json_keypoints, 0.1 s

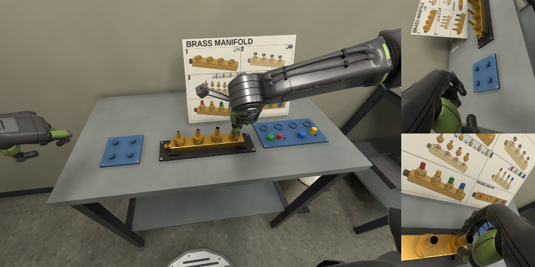R 459 -169 963, -1 0 -100, 87 -50 -1, 24, tips 15 27 125, 24 66 125, 6 65 125, -10 40 64, -21 39 57. L 388 327 1021, 32 19 -93, -50 86 0, 22, tips 17 -21 106, 17 -73 107, 6 -43 74, -10 -40 66, -21 -39 60. Base. Head -7 47. Camera 100 -8 1346, 67 -8 -74, -12 -99 0
{"right": {"points": [459.3, -169.5, 1083.4, 439.6, -158.3, 963.6, 477.5, -180.2, 963.3], "thumb": [14.6, 26.8, 124.9], "index": [23.8, 65.9, 125.5], "middle": [6.3, 65.4, 124.8], "ring": [-9.9, 40.4, 63.9], "little": [-21.3, 39.3, 57.3]}, "left": {"points": [349.9, 304.1, 1132.6, 377.8, 345.1, 1021.3, 398.8, 309.1, 1021.2], "thumb": [16.8, -21.2, 106.2], "index": [16.6, -72.6, 107.4], "middle": [6.4, -43.2, 74.4], "ring": [-9.7, -40.1, 66.0], "little": [-21.0, -39.4, 59.8]}, "base": [0.0, 0.0, 0.000], "head": [-0.122, 0.826]}

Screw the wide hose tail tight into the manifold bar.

{"right": {"points": [459.3, -170.0, 1083.5, 436.3, -167.3, 963.7, 480.3, -171.1, 963.4], "thumb": [14.5, 27.1, 124.9], "index": [23.7, 66.0, 125.5], "middle": [6.3, 65.3, 124.8], "ring": [-9.9, 40.4, 65.9], "little": [-20.7, 39.4, 59.4]}, "left": {"points": [350.2, 303.9, 1132.5, 378.1, 345.1, 1021.3, 399.2, 309.0, 1021.1], "thumb": [16.7, -21.2, 106.2], "index": [16.8, -72.8, 107.3], "middle": [6.5, -43.3, 73.7], "ring": [-9.8, -40.0, 65.9], "little": [-20.8, -39.5, 59.9]}, "base": [-0.1, -0.1, 0.000], "head": [-0.123, 0.825]}
